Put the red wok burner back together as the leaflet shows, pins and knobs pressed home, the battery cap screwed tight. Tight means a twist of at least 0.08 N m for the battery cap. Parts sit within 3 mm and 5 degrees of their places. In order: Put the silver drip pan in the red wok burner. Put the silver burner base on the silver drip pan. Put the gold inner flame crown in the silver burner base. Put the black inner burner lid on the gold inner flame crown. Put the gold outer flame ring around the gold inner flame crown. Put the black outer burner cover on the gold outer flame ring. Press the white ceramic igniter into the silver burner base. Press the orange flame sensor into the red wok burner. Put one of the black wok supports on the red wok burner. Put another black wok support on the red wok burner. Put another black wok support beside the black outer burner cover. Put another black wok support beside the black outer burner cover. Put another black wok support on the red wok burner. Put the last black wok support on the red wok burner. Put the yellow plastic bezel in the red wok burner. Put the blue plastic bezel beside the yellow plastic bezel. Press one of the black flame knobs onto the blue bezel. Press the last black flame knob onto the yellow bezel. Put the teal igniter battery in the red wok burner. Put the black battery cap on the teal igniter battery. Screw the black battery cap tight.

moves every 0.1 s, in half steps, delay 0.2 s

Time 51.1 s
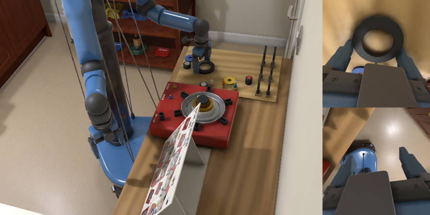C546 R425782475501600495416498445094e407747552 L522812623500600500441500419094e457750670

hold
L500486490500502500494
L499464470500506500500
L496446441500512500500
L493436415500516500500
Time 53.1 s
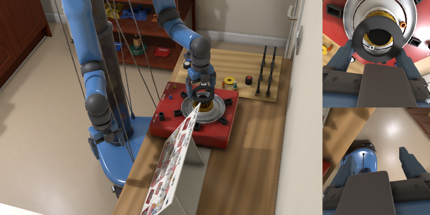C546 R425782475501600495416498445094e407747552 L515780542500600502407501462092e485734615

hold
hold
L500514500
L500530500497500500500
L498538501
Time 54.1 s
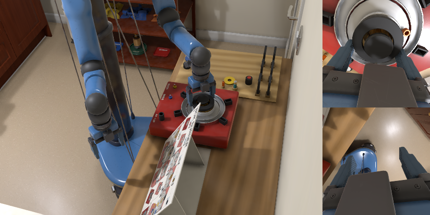C546 R425782475501600495416498445094e407747552 L515790542500600499407500463092e485735616

L498502501500500500510
hold
L498492507
L497472518501504502500
L508458545502524499500
L527454584503554497500
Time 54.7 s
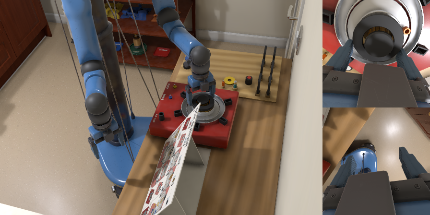C546 R425782475501600495416498445094e407747552 L515789543500600499407500463094e485735617

L541466614503576495500
L547486624501586492500
L547514624502586493500
L544544621510582500500
L536562602514570501500
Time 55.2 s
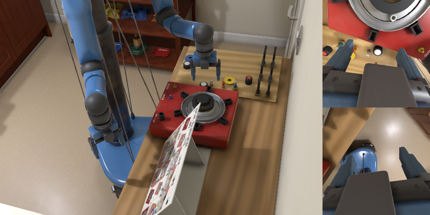C546 R425782475501600495416498445094e407747552 L523781568505600499403505522094e483744633

L527566578511554501500
L516552549507534499500
L506524521
hold
hold
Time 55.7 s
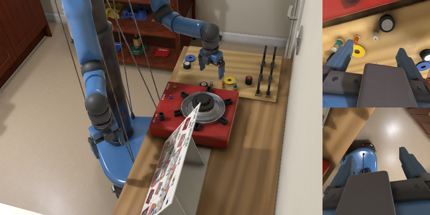C546 R425782475501600495416498445094e407747552 L531795590504600505426500567094e479748648

L500500500
hold
L500500500500500500494
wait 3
L500498500500500500494
hold
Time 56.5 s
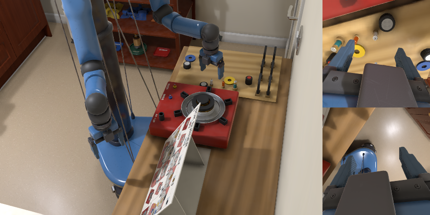C546 R425782475501600495416498445094e407747552 L531795590505600505426500567088e478749648

L501500502500500500494
hold
L500500500500500500494
hold
L500500500500500500494
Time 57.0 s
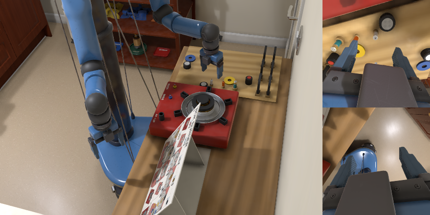C546 R425782475501600495416498445094e407747552 L531795590505600505426500567071e478749648

L498500501
L498498501500500500494
hold
L500500500500500500494
hold
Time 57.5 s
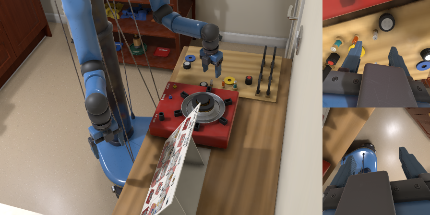C546 R425782475501600495416498445094e407747552 L531795590505600505426500567059e478749648

L500500500500500500494
hold
L500498500500500500494
hold
L500500500500500500494
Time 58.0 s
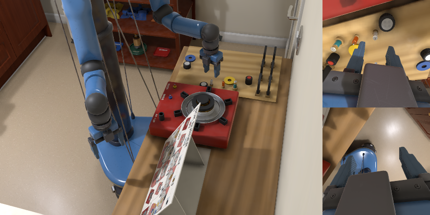C546 R425782475501600495416498445094e407747552 L531795590505600505426500567041e478749648

hold
L500500500500500500494
hold
L500500500500500500497
hold
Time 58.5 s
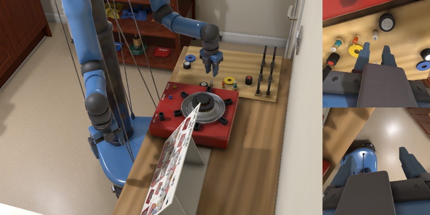C546 R425782475501600495416498445094e407747552 L531795590505600505426500567029e479749648

L502516499
L505546496
L505562496
L502558499
L500538500
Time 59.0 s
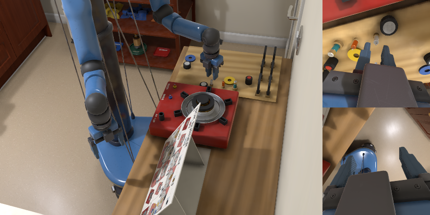C546 R425782475501600495416498445094e407747552 L532800589505600505426500567026e479748648

L498516501
hold
hold
hold
L500500500500502500474
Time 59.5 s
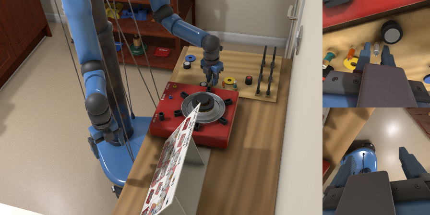C546 R425782475501600495416498445094e407747552 L532809589505600505426500567026e479749648

hold
L500498500500500500500
L500498500
hold
hold
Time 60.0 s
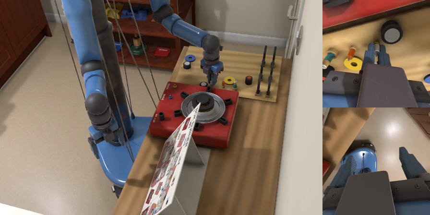C546 R425782475501600495416498445094e407747552 L532809589505600505426500567010e479749648

L500484500
L500456500
L492436483500486500500
L476430458500464500500
L461432429498444501500
L451436408498428501500
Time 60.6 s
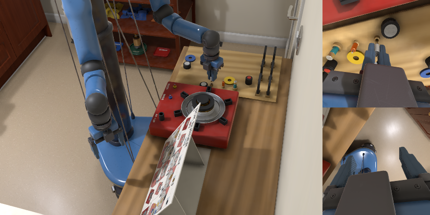C546 R425782475501600495416498445094e407747552 L531801588505600505423500564010e479748647

L447446396500418503500
L443456392500412503500
L450484407501424502500
L464522434500446500500
L481536464500468500500
